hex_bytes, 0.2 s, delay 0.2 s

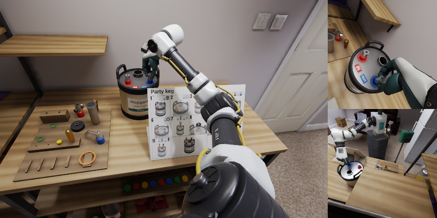R -38 374 669, 1 100 0, -64 1 77, 14, tips 14 32 124, 23 61 125, 7 61 126, -10 41 57, -21 41 52. Base. Head -56 38. Camera 609, 5 65 75, 100 -7 0

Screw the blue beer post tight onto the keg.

7FF7FC80380B80DCADFF580C8097FE8008008008008008008058167F77F88157EC800800800800800
